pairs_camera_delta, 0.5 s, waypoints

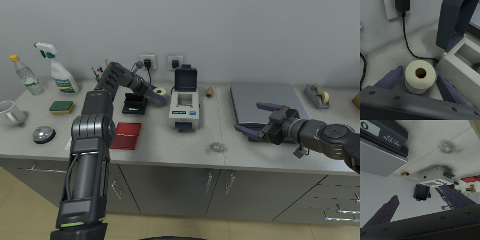R 246 -11 657, -47 -24 85, -72 66 -21, 110. L -109 -134 947, 60 22 77, 53 62 -58, 86. Camera 646, 0 -69 -73

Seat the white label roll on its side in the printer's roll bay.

R: position x=+0 y=+0 z=+0 | L: position x=+0 y=+0 z=+0 rotation rx=-0.1 ry=+0.0 rz=+0.0 grip=-48
